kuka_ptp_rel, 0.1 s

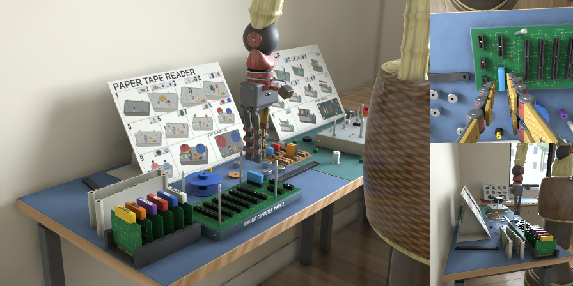R joints -39 25 44 101 -1 9 16, 371 279 115, 1 0 -100, -41 91 0, 19. Torso joints 360. Base. Camera -691 822 538, 88 -36 -32, -38 -93 -1

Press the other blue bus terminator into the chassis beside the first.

PTP_REL {A1 1.29, A2 -1.20, A3 -0.88, A4 0.49, A5 0.21, A6 1.61, A7 -1.49}
